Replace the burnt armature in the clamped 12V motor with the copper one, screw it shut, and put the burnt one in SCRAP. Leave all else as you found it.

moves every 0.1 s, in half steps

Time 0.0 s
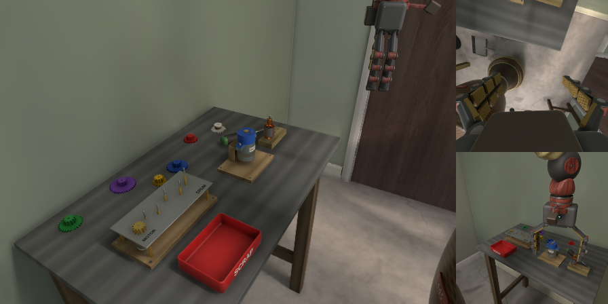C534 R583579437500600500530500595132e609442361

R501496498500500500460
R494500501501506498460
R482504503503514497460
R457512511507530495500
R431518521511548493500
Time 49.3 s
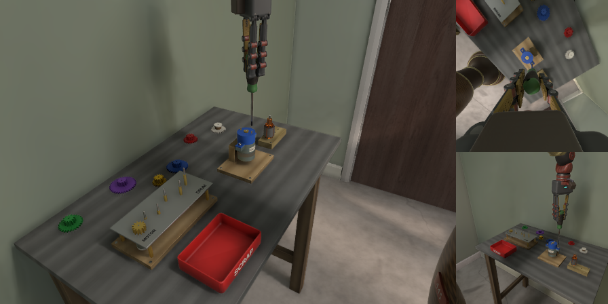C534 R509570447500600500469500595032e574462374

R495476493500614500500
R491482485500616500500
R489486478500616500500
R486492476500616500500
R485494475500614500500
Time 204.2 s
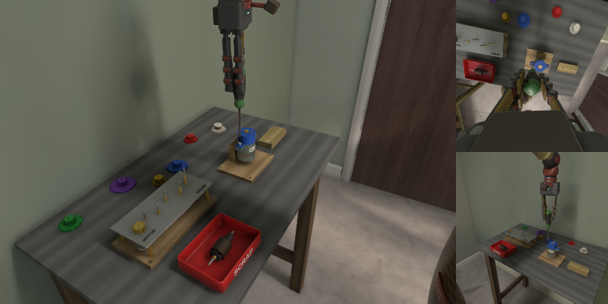C534 R499575433500600500523500597032e570462368

R502496494500380500500
R502496494500380500500
R504496493500380500500
R505496494500380500500
R505496494499384502500
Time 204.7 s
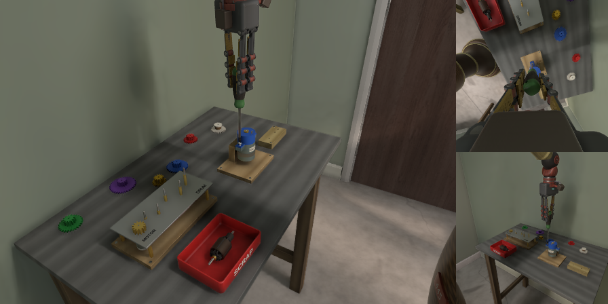C534 R500575432500600500427500569032e570461367

R505496497499404502500
R504500498500428500500
R503504497502460501500
R501508496500488500500
R501504496500520500500
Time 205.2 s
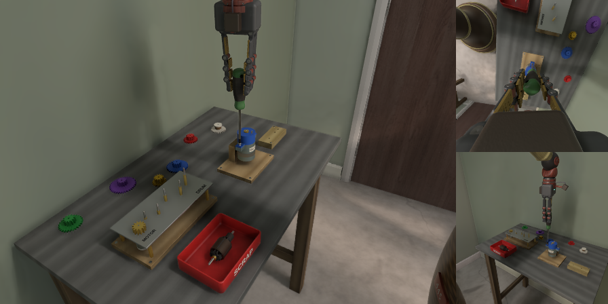C534 R500576432500600500406500534032e570461367

R500500497500548500500
R498500499500582500500
R498500499500606500500
R499500502502618501500
R500500500502620501500
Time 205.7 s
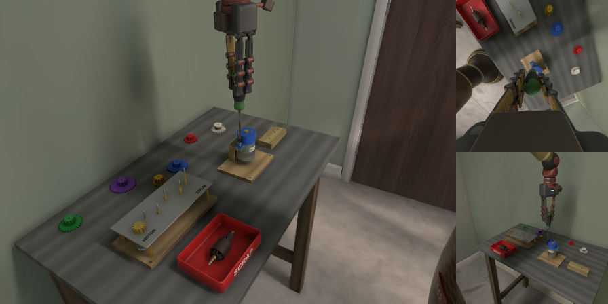C534 R500576432500600500458500591032e570462368

R502500501502622501500
R502500501502622501500
R502500501502622501500
R502500501502622501500
R503500503502622501500
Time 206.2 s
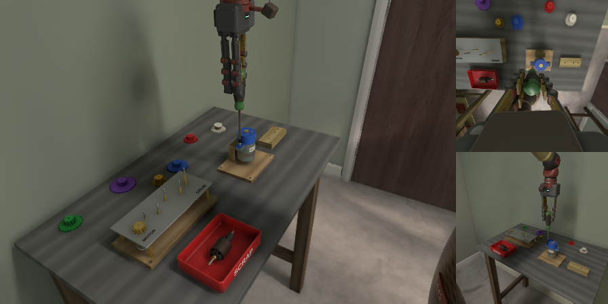C534 R499576433500600500557500582032e569463369

R504500501502622501500
R504500501502622501500
R506500499503622500500
R506500499503622500500
R507500498503622500500
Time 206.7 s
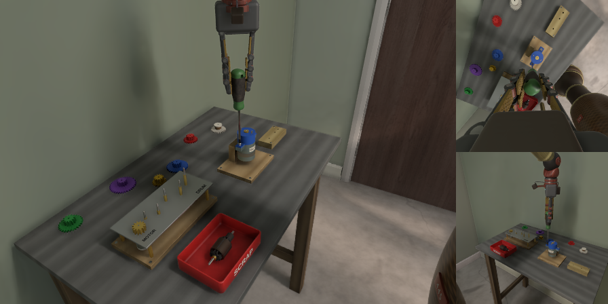C534 R500576434500600500600500502032e570462369

R507500498502622501500
R507500498500622500500
R507500498500622500500
R507500495501622498500
R505500494501622498500
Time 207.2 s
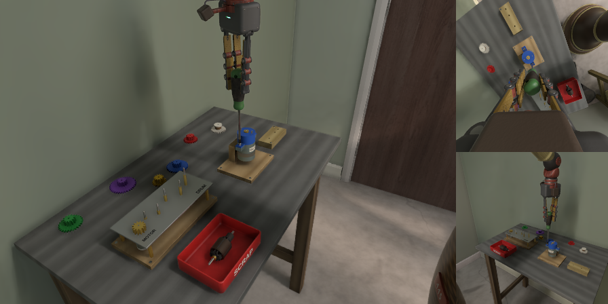C534 R501576434500600500552500415032e570462369

R505500494501622498500
R505500494500622500500
R505500494500614500500
R502500494500576500500
hold
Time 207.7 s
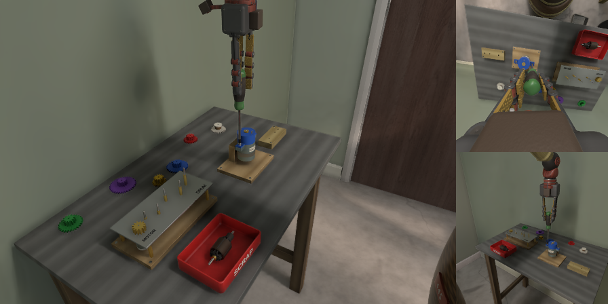C534 R501577433500600500461500408032e571461368

hold
R503500497500502500500
hold
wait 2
R503492497500498500500
R504486498500490500500
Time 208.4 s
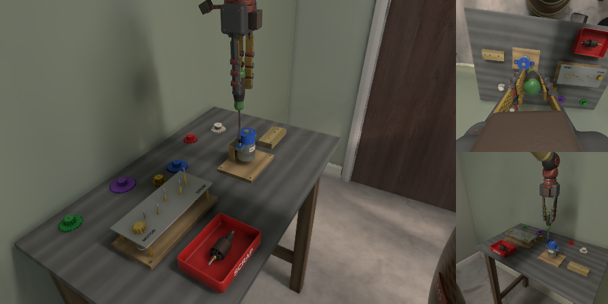C534 R501576433500600500460500408032e571461368

R503484500500452500500
R503488500500410500500
R502494501500386500500
R502496501500382500500
R499496502500380500500
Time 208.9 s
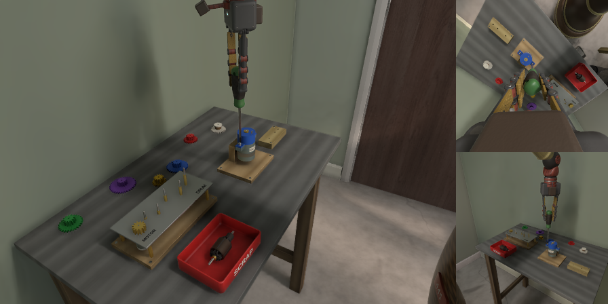C534 R501575433500600500530500405032e571461368

R497496500500380500500
R498496499500380500500
R498496499500380500500
R498494499500380500500
R498494496500380500500
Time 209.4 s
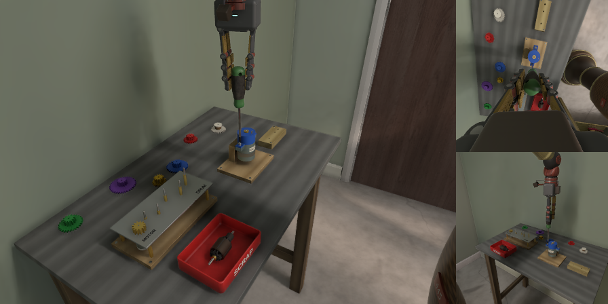C534 R500575434500600500598500478032e570462368

R498496496500380500500
R499498494500380500500
R498496496500380500500
R499496494500380500500
R499496494500380500500
